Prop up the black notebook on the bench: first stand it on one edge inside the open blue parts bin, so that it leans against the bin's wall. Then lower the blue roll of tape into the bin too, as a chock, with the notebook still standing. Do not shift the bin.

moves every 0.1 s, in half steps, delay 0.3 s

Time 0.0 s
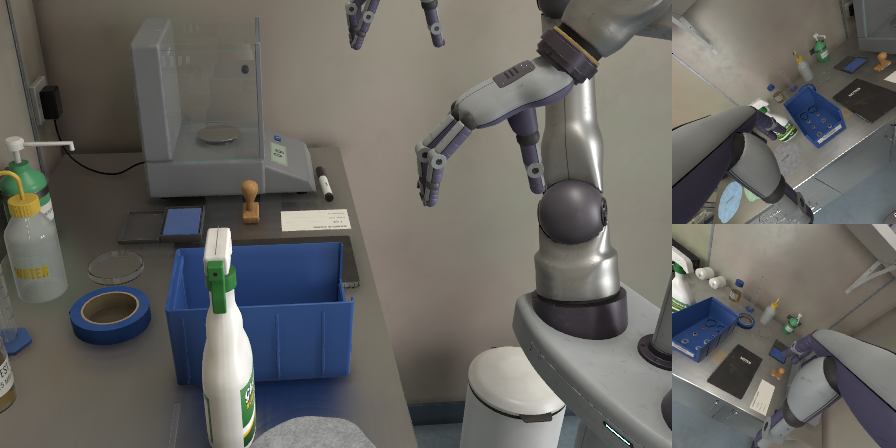C529 R527571521500600500400500496105t516488636i528615637m505616638r482616634 L543588429500600500600500504106t517512636i528385637m506384638r482384634

hold
R494506498
R486516495500500498500 L500500498
R473534488 L500500496
R457552480502502496500 L501500492
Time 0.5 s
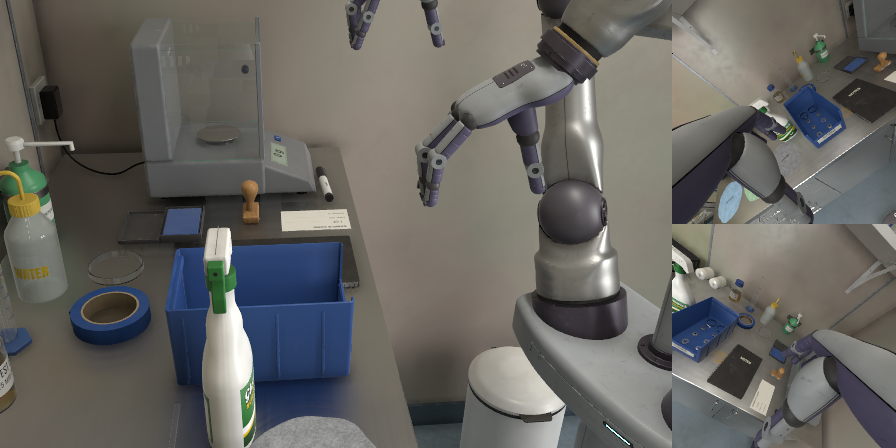C529 R526572521500600500400500496105t516488636i528615637m506616638r482616634 L543588429500600500600500504106t517512636i528385637m505384638r482384634

R442570473502502494500 L501500490
R432584470500502494500 L501500488
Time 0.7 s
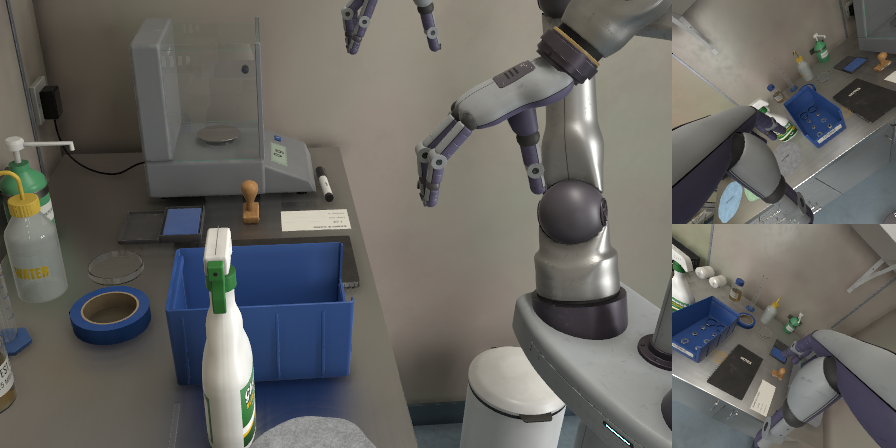C529 R522577519502600500400502496105t516488636i528615637m505616638r482616634 L543588429500600500600500504106t517512636i528385637m505384638r482384634

R426592468499500494500 L501500488
R424592468500500496500 L501500486
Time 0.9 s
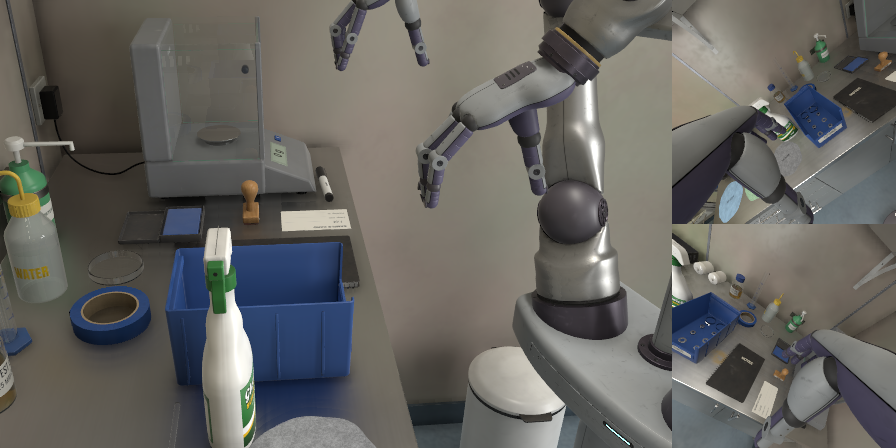C529 R518582517504600501400504496105t516488636i528615637m506616638r482616634 L543588428500600500600500504106t517512636i528385637m506384638r482384634

R424594470500500496500 L501500484
R424596470498500496500 L501500482
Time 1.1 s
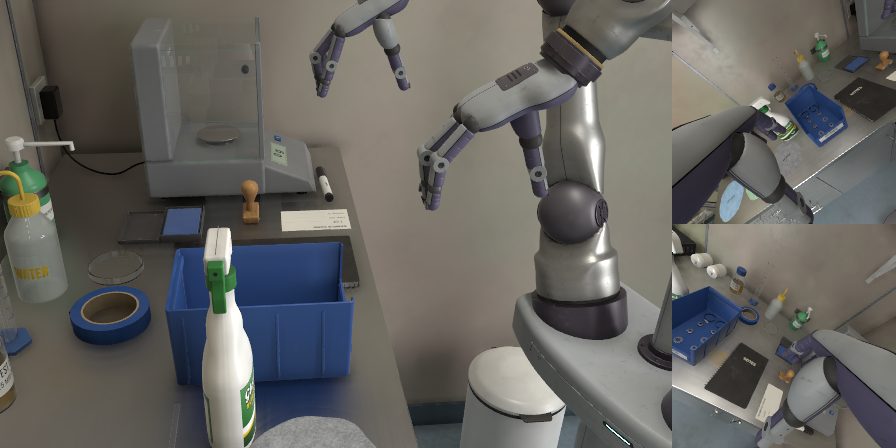C529 R510592514507600501400507497105t516488636i528615637m506616638r482616634 L543588427500600500600500504106t517512636i528385637m506384638r482384634

R424598470496498496500 L501500482
R424598470496498498500 L501500482
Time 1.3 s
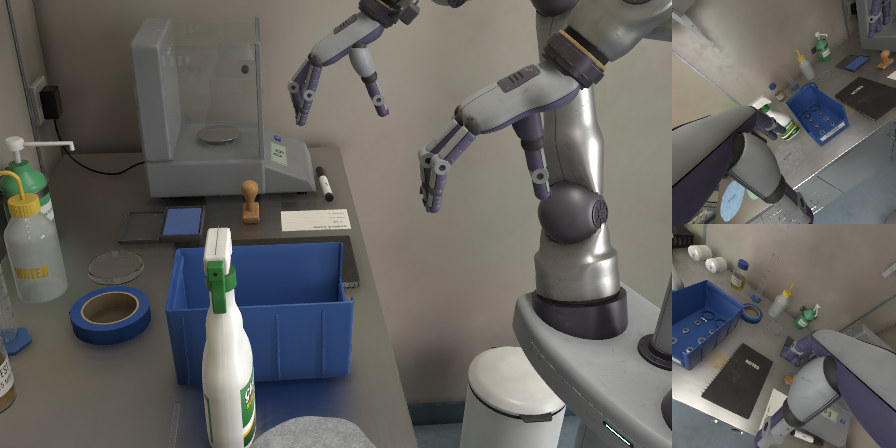C529 R502602511509600501400509497105t516488636i528615637m505616638r482616634 L543588425500600500600500504106t517512636i528385637m506384638r482384634

R426596472496500498500 L501500484
R428598472496498498500 L501500484
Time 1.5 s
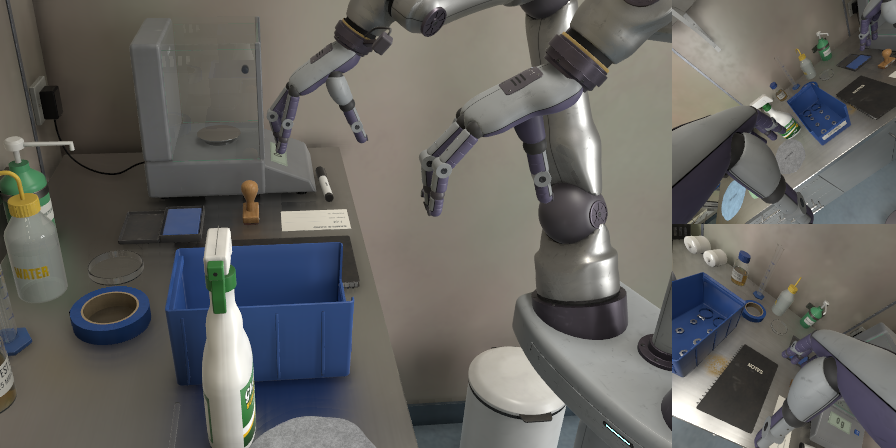C529 R492616507512599499401512496105t516488636i528615637m506616638r482616634 L543588422500600500600500504106t517512636i528385637m505384638r482384634

R430596472 L503500484
R436590475496498500500 L503500486
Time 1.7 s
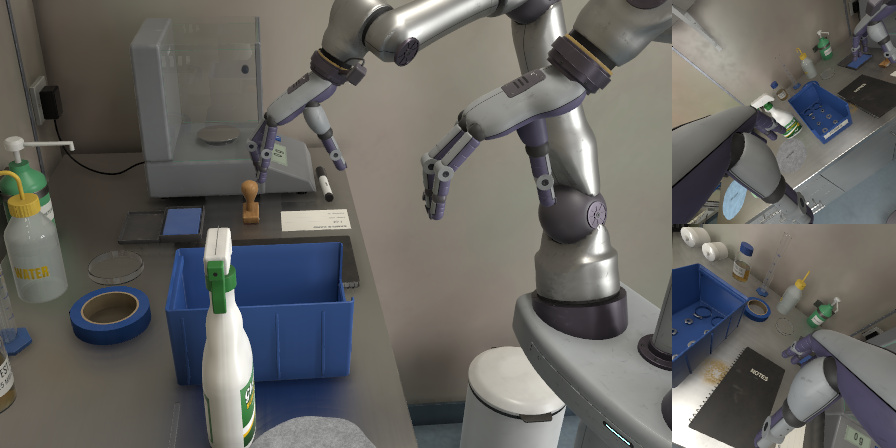C529 R486624504513599499401513496105t516488636i528615637m505616638r482616634 L543588421500600500600500504106t517512636i528385637m506384638r482384634

R446584479 L501500488
R463568487 L501500492
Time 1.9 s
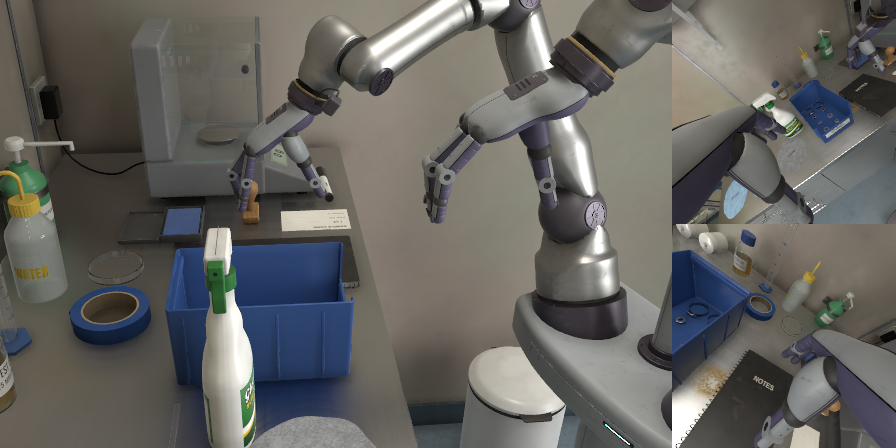C529 R479634502514599498401514495105t516488636i528615637m506616638r482616634 L544588419500600500600500504106t517512636i528385637m505384638r482384634

R477550490498500502500 L501500492
R490530495
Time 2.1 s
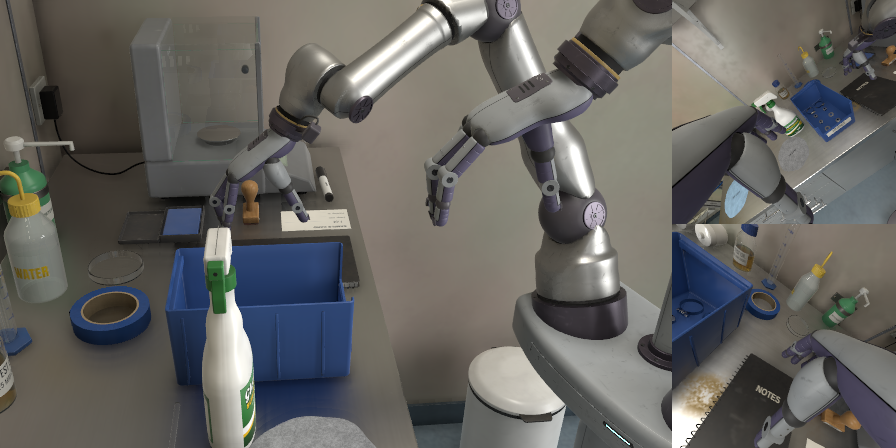C529 R473643499515599496401515494105t516488636i528615637m505616638r482616634 L544588418500600500600500504106t517512636i528385637m505384638r482384634

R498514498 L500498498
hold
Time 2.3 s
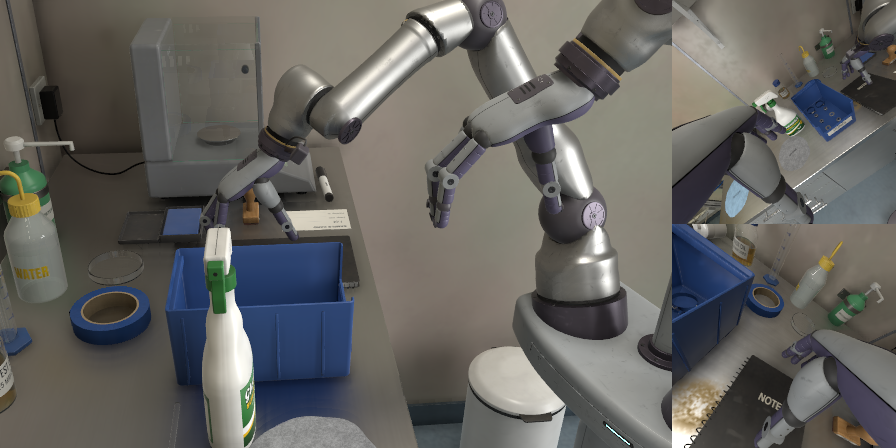C529 R470649498515599496401515494105t516488636i528615637m505616638r482616634 L544588417500600500600500504106t517512636i528385637m506384638r482384634

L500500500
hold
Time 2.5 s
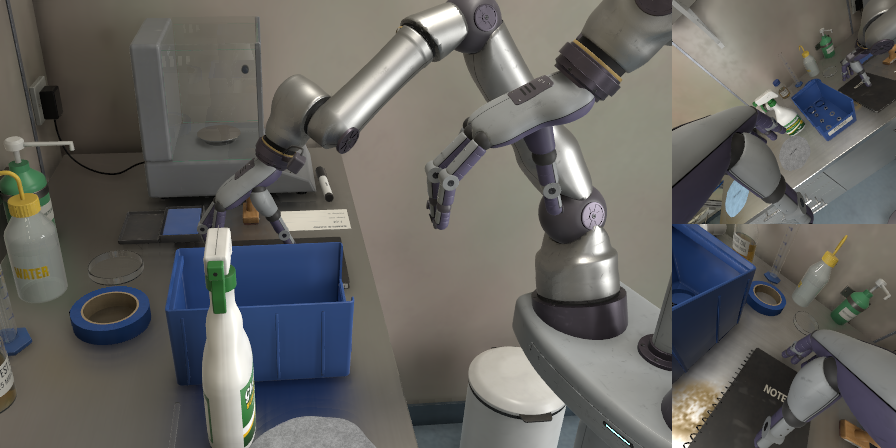C529 R470651498514599495401514494105t516488636i528615637m506616638r482616634 L544588417500600500600500504106t517512636i528385637m505384638r482384634

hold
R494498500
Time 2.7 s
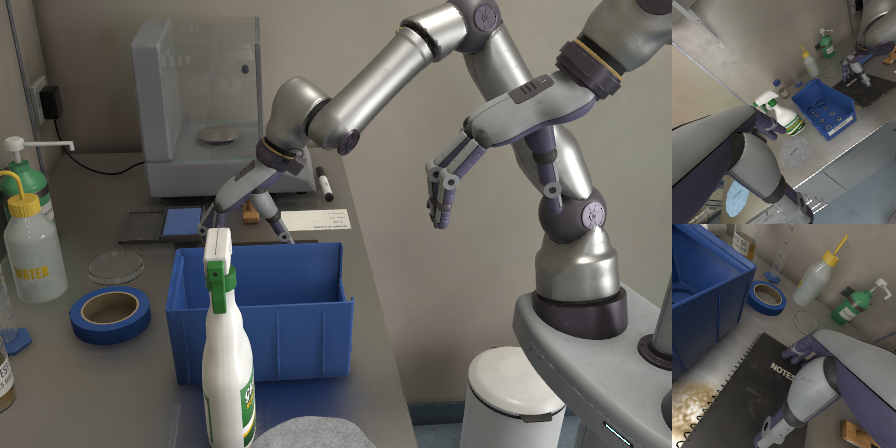C529 R470651498514599495401514494105t516488636i528615637m505616638r482616634 L544588417500600500600500504106t517512636i528385637m506384638r482384634

R488496497
R476496494
R465494489
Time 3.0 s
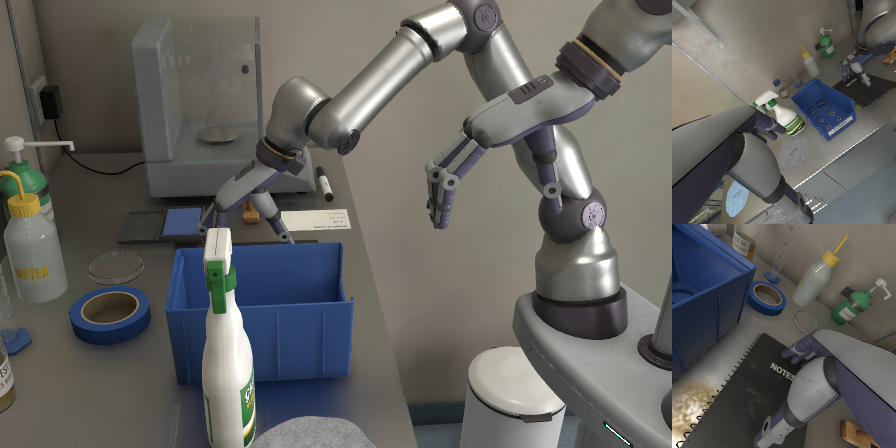C529 R469651498514599495401514494105t516488636i528615637m506616638r482616634 L544588417500600500600500504106t517512636i528385637m506384638r482384634

R457496488
R455496488
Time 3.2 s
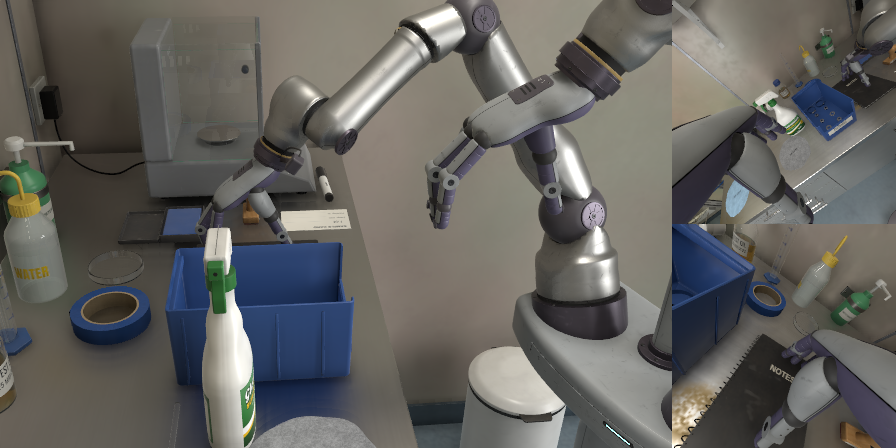C529 R468651498514599495401514494105t516488636i528615637m506616638r482616634 L544588417500600500600500504106t517512636i528385637m506384638r482384634

R461498489
R473500492
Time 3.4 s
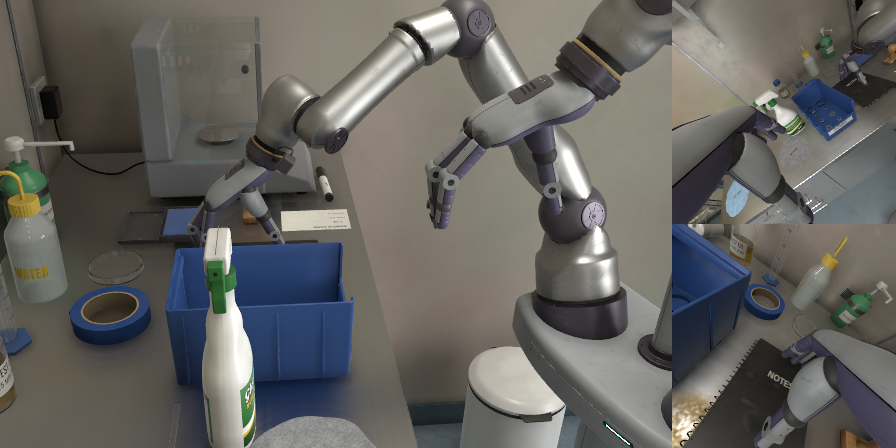C529 R463650496514599495401514494105t516488636i528615637m506616638r482616634 L544588417500600500600500504106t517512636i528385637m505384638r482384634

R486502497
hold
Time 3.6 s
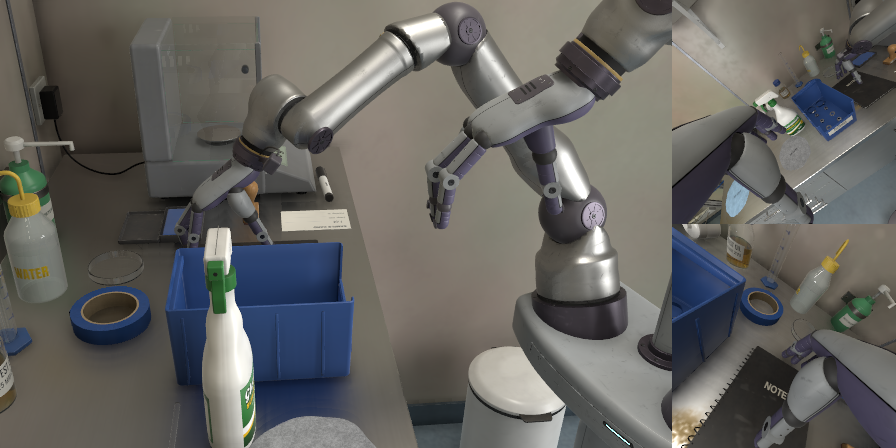C529 R458650495515599495401514494105t516488636i528615637m506616638r482616634 L544588417500600500600500504106t517512636i528385637m506384638r482384634

R498500500
hold
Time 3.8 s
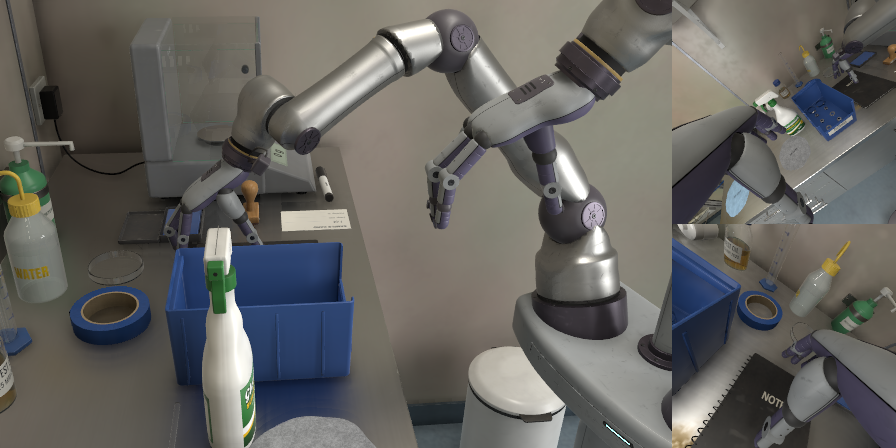C529 R456650494515599495401514494105t516488636i528615637m505616638r482616634 L544588417500600500600500504106t517512636i528385637m506384638r482384634

hold
R500502500
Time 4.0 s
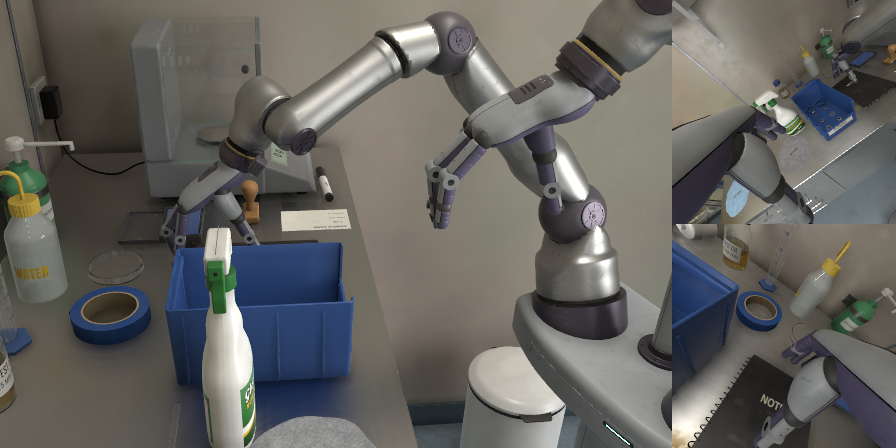C529 R456650494514599495401514494105t516488636i528615637m506616638r482616634 L544588417500600500600500504106t517512636i528385637m505384638r482384634

R500508498
R502512498
R502512500
R502512500
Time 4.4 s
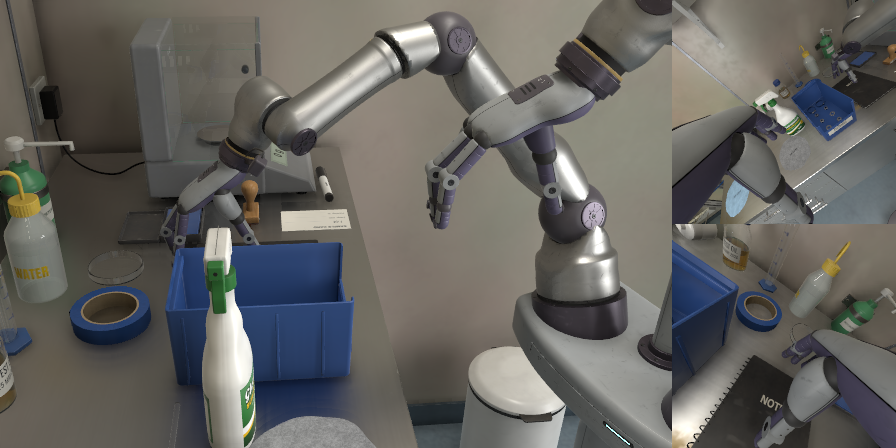C529 R456650494514599495401514494105t516488636i528615637m505616638r482616634 L544588417500600500600500504106t517512636i528385637m505384638r482384634

R500512500
R500510500
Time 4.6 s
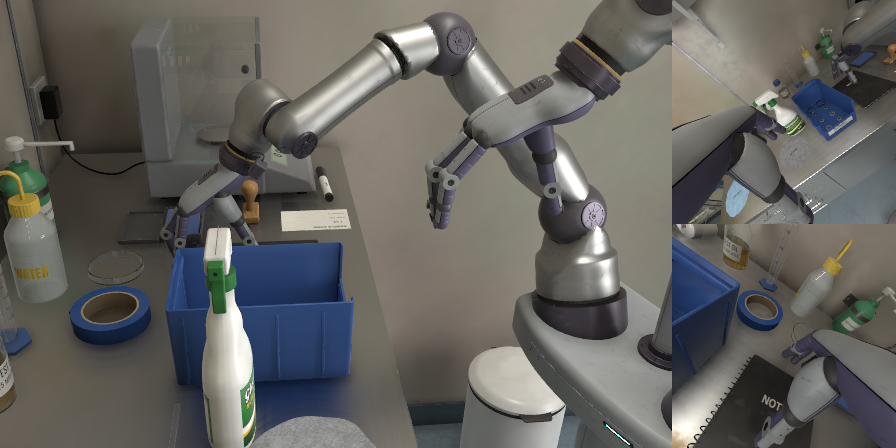C529 R456652494514599495401514494105t516488636i528615637m505616638r482616634 L544588417500600500600500504106t517512636i528385637m506384638r482384634

R500510500
R500512500
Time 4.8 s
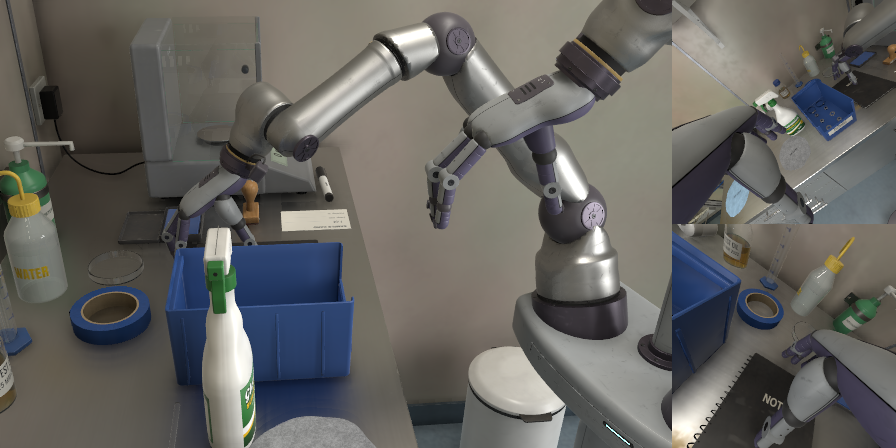C529 R456653494514599495401514494105t516488636i528615637m506616638r482616634 L544588417500600500600500504106t517512636i528385637m505384638r482384634

R500514500
R500512500
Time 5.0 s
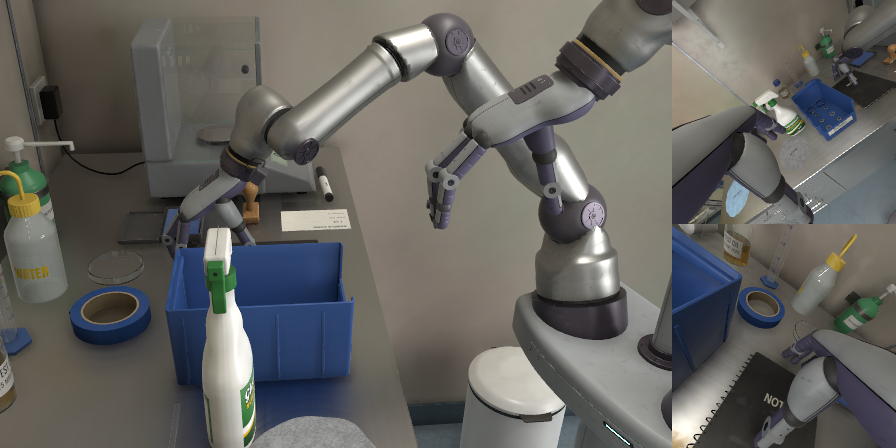C529 R456654494514599495401514494105t516488636i528615637m506616638r482616634 L544588417500600500600500504106t517512636i528385637m506384638r482384634

R500510500
R500500500
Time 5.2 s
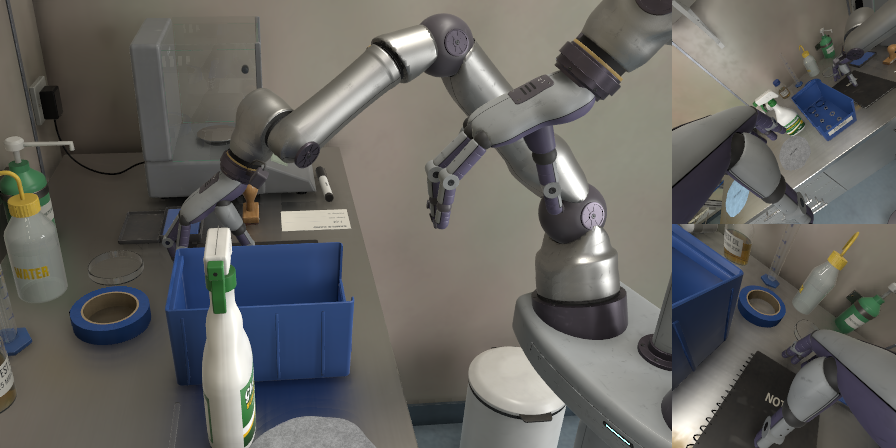C529 R456655494514599495401514494105t516488636i528615637m506616638r482616634 L544588417500600500600500504106t517512636i528385637m505384638r482384634

hold
Rm500501500
